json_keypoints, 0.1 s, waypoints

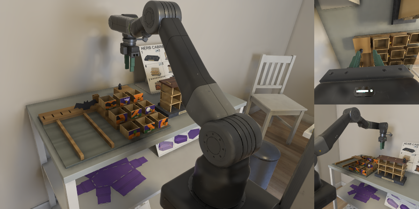R 761 -137 200, 0 0 -100, -100 1 0, 37. Base. Camera -162 448 547, 68 -58 -45, -62 -78 7
{"arm": {"points": [760.9, -136.9, 319.9, 789.1, -137.4, 199.8, 732.2, -136.7, 199.9]}, "base": [0.0, 0.0, 0.000]}

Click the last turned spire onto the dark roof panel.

{"arm": {"points": [777.7, -116.3, 307.2, 805.9, -116.9, 187.2, 749.0, -116.4, 187.3]}, "base": [-0.4, -0.2, 0.001]}
